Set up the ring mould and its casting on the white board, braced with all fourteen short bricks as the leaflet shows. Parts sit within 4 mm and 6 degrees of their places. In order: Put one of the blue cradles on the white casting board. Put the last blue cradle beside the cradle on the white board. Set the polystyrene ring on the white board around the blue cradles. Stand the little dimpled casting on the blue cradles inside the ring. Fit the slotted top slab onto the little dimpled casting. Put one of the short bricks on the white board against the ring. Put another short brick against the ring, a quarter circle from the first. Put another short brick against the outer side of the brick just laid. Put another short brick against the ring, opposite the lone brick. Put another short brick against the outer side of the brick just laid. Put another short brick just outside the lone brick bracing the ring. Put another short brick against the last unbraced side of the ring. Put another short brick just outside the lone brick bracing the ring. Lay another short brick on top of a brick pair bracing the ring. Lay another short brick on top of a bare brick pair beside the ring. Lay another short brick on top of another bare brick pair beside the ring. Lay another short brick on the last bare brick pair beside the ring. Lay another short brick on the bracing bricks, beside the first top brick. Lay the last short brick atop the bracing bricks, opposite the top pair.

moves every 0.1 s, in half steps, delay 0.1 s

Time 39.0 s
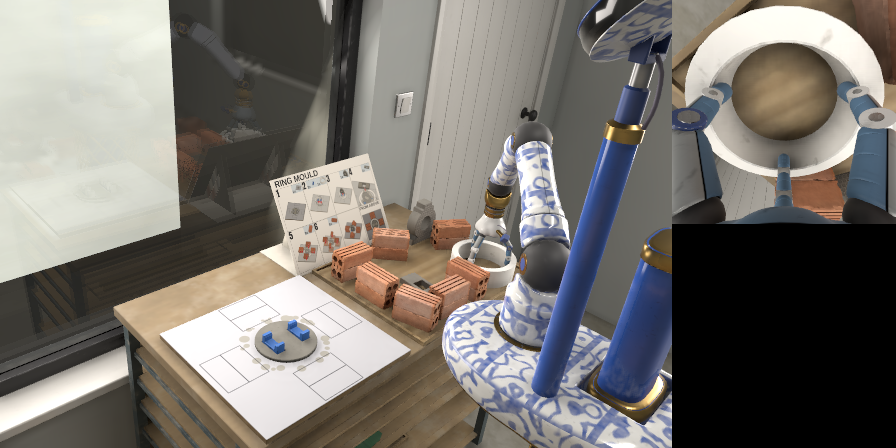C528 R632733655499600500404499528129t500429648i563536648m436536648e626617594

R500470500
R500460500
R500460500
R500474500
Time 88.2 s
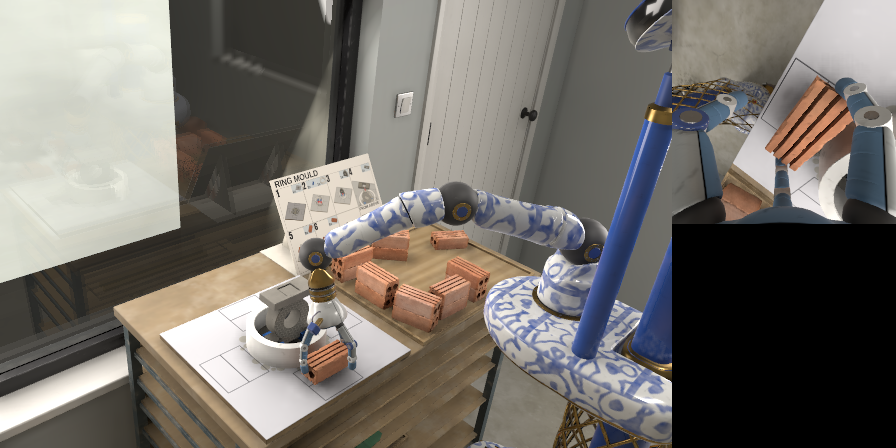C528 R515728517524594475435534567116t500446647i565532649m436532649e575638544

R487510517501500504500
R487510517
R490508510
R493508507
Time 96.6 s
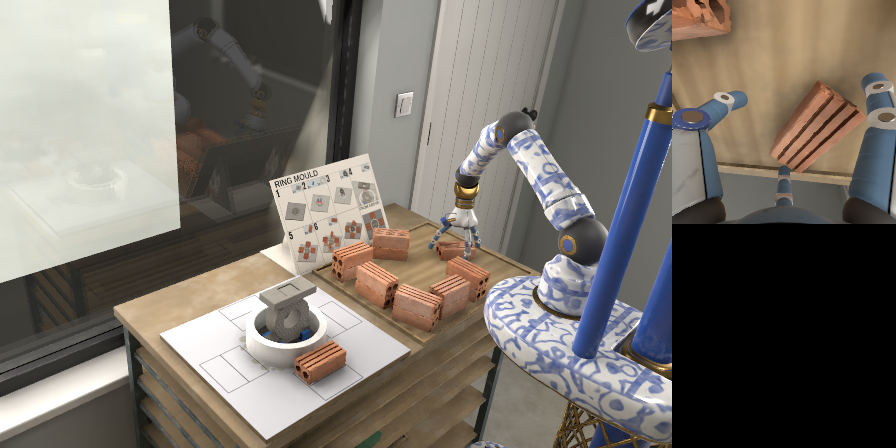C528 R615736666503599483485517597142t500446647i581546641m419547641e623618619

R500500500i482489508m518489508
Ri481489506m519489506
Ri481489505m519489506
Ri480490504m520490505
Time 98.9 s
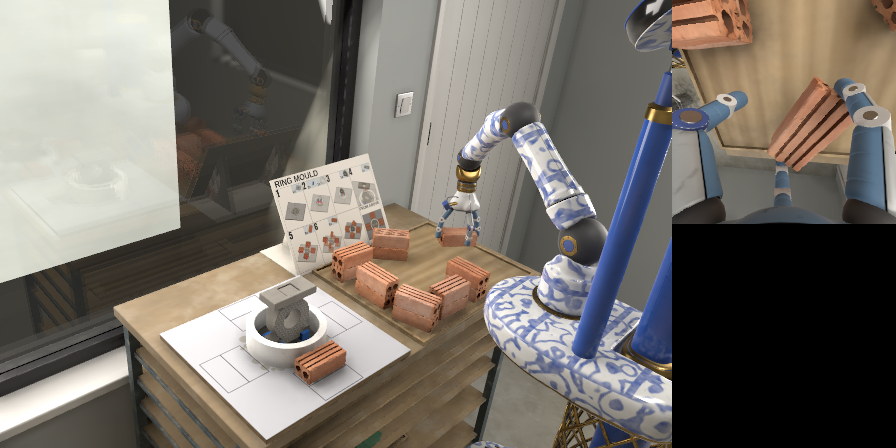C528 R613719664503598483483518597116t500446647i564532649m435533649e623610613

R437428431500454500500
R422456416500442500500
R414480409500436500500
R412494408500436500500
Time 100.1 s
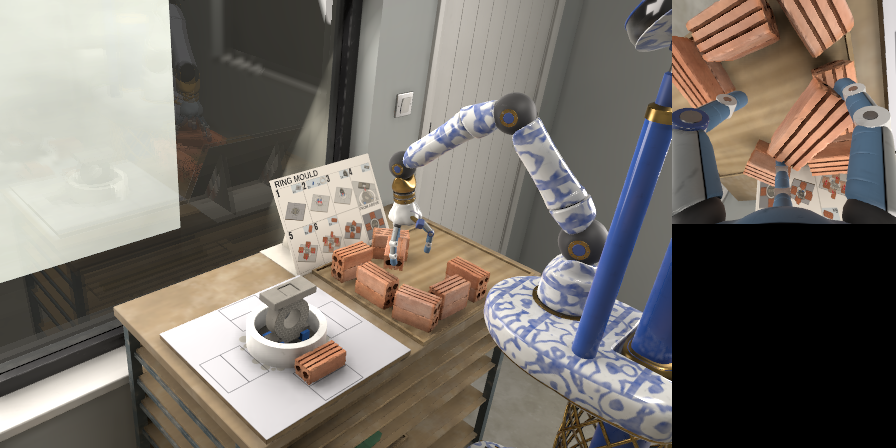C528 R561708612517599498402517511116t500446647i564532649m435533649e609597583

R402500420500440502500
R400500420500440502500
R400502420498442502500
R402506420498444502500
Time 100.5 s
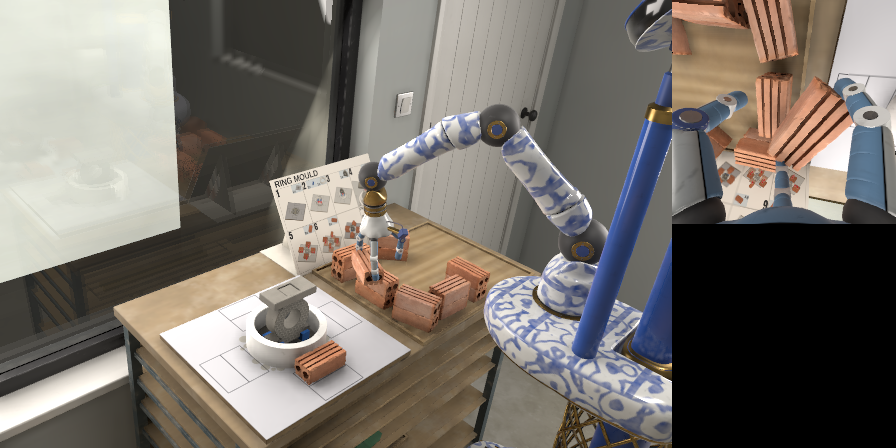C528 R540708595516598506407517468116t500446647i564532649m435533649e599603576

R405520423500444502500
R410538428500448502500
R429564443500466502500
R453582460500482502500
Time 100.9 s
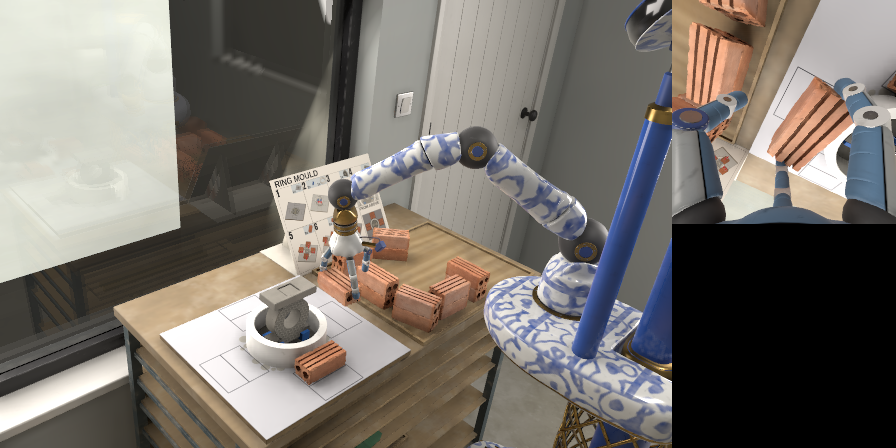C528 R521714579514598511426518435116t500446647i564532649m435533649e587615570

R475574478
R493552493
R500526500
R502508502
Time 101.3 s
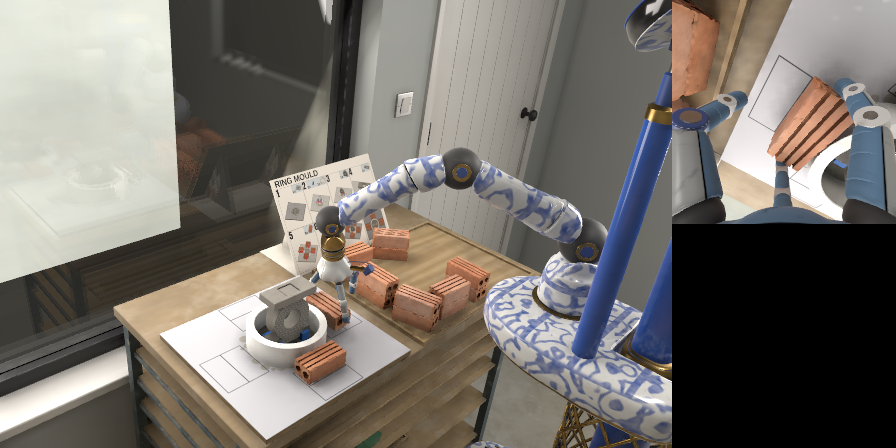C528 R516728575513598512429518432116t500446647i564532649m435533649e580627568

hold
R500498502498500502500
hold
hold
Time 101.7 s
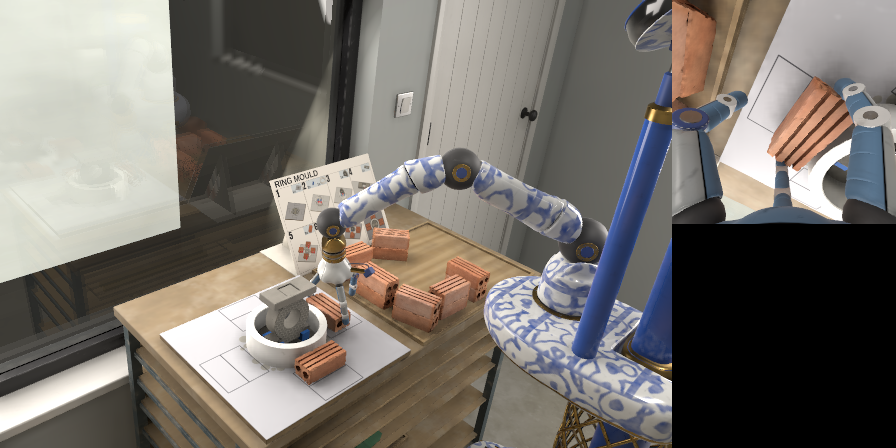C528 R516729575512599512429517432116t500446647i564532649m435533649e579627568

hold
R497502507498500502500
R494510511
R493512507498500502500
R494512499
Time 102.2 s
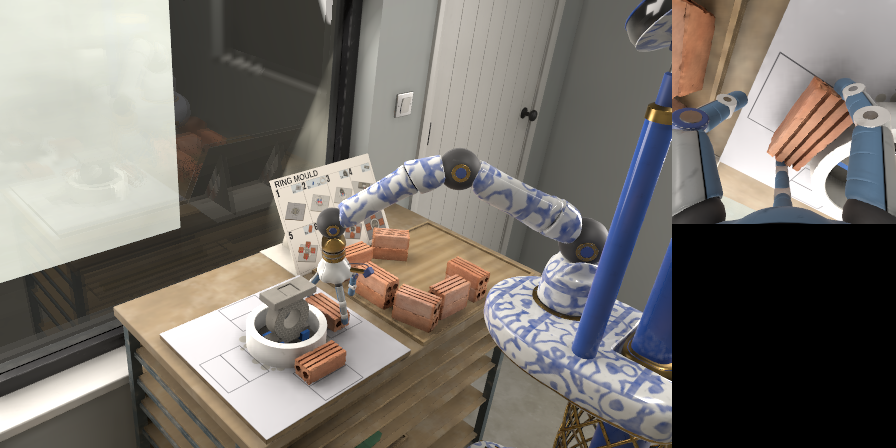C528 R516730577511599511429516432116t500446647i564532649m435533649e579628569

R495508497
R497506496
hold
R500500498
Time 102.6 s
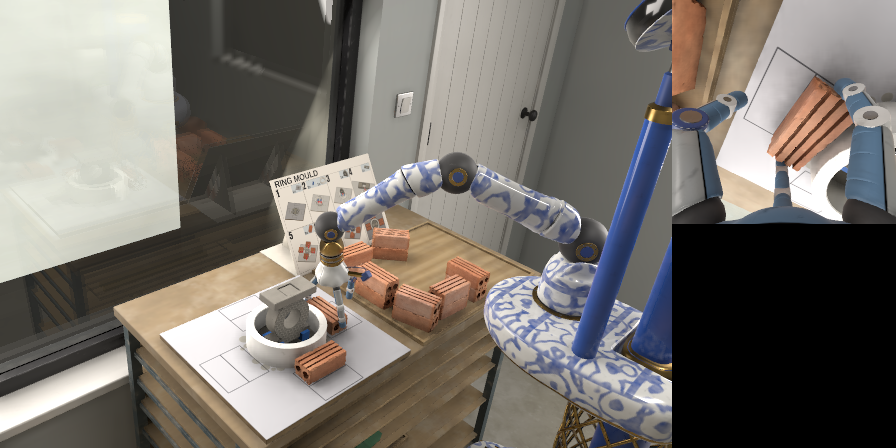C528 R515733576511599511429516432116t500446647i564532649m435533649e578630569

hold
hold
hold
Ri506504499m493504498
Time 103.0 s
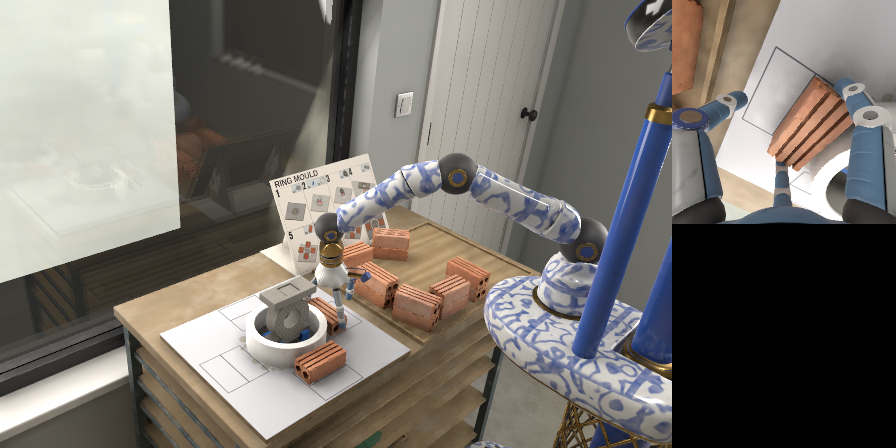C528 R514733576511599511429516432116t500446647i564532649m435533649e578631569

Ri507504499
Ri507504498m492505497
R500500500i508505497m492505497
R500502500i509508495m493506496
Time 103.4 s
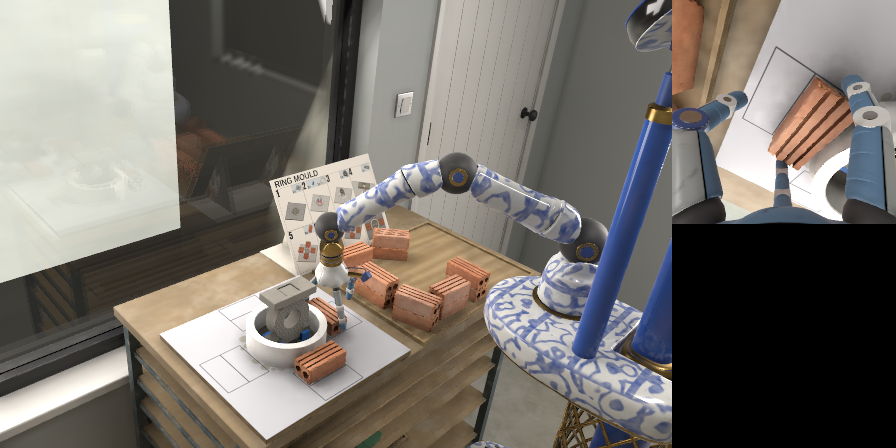C528 R514733576511599511429515432126t500446647i570535648m429537647e578630569

Ri506507496m496506497
hold
Ri500502499
hold
Ri499501500
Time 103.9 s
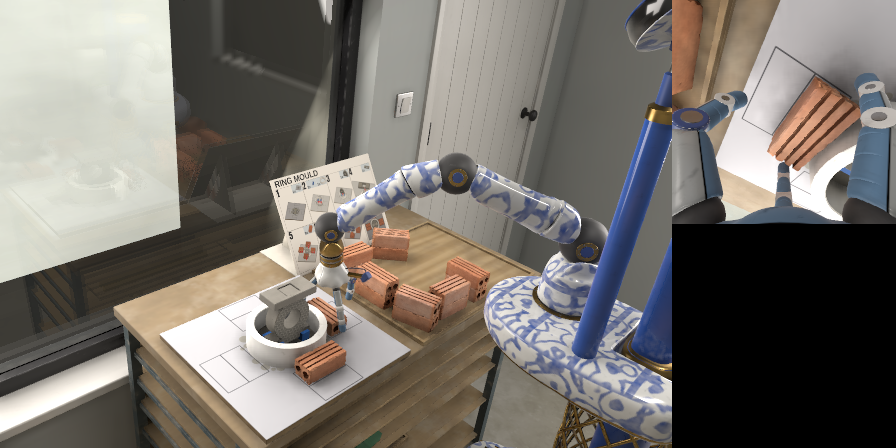C528 R514733576511599511429515432138t500446647i577544644m423544643e578631569

Ri500501500
hold
R502496500
R504482501
R513464504
R538448509502496498500
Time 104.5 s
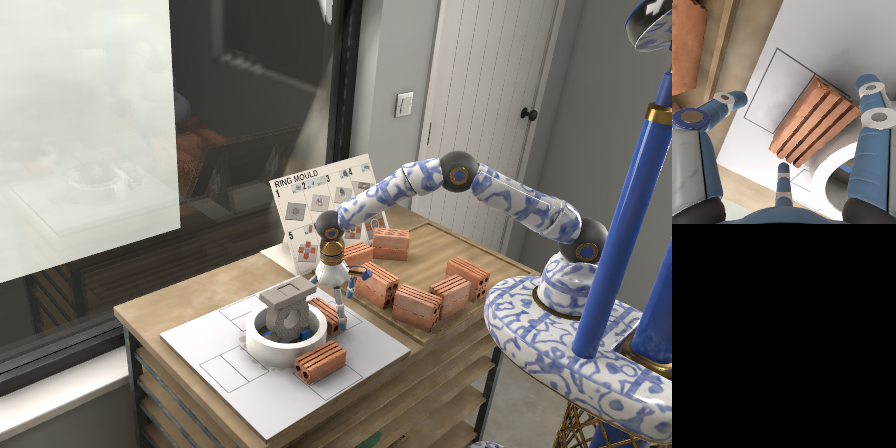C528 R515731576511599511429515432139t500446647i577544644m423544643e579629569

R566442513503492495500
R589444519507488493500
R606452521508486490500
R615460524508484488500
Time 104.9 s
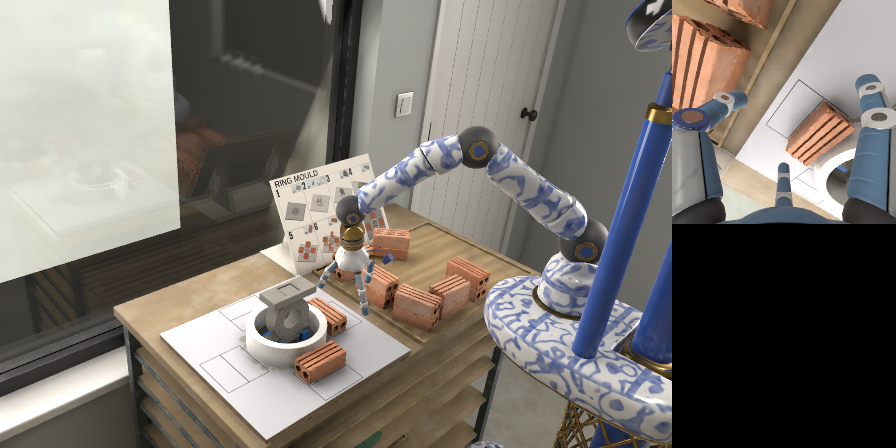C528 R530720579512598515434520428139t500446647i577544644m423544643e587614569

R619466525508484488500
R619468525510484490500
R619470523510484490500
R615476522508484490500
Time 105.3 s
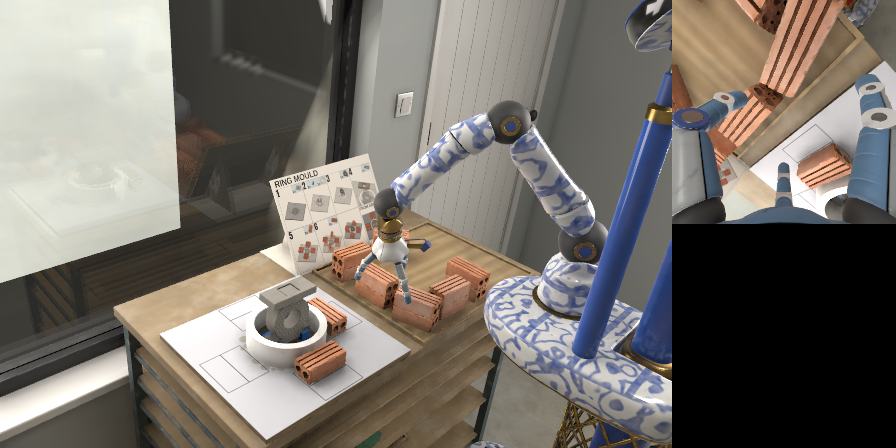C528 R554713585515596523444528422139t500446647i577544644m423544643e601598568

R604484522509486492500
R579500517
R549512509503498495500
R522512506
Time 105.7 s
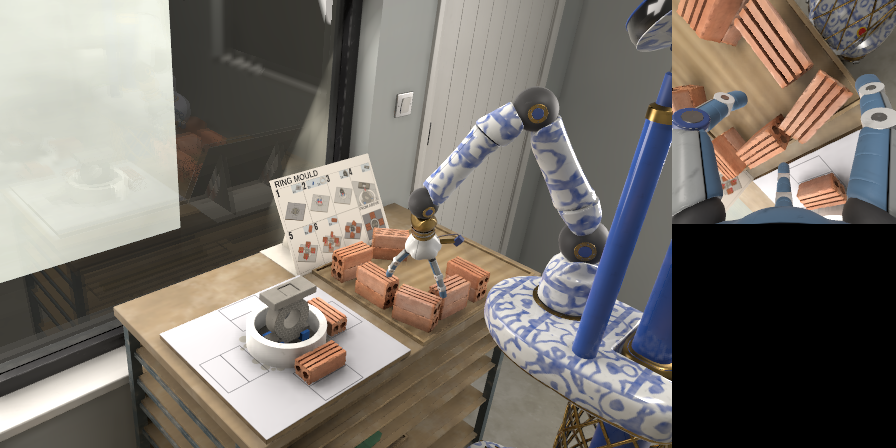C528 R574711589517594529451533419139t500446647i577544644m423544643e614589566

hold
hold
hold
hold
R500514498
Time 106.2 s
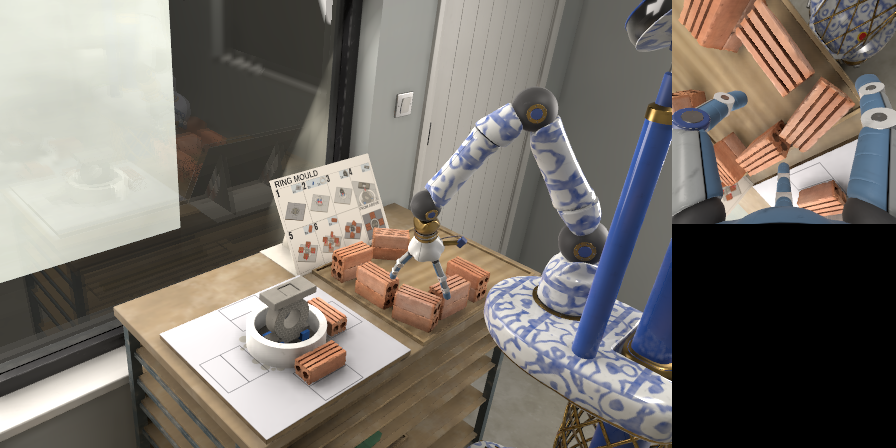C528 R575712589518594529452534419139t500446647i577544644m423544643e613589566

R502530498
R502540500
R502542500e469520496
R502536500
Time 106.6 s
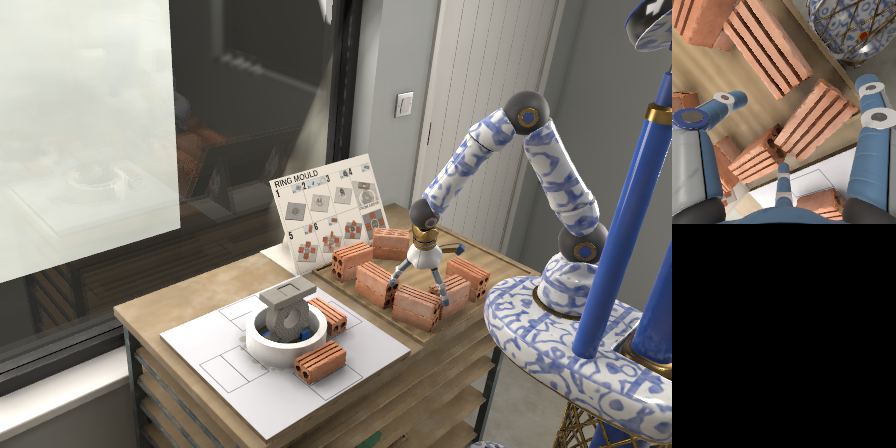C528 R575719589518594529452535419139t500446647i577544644m423544643e610592566

R500526498
R500512500
hold
hold
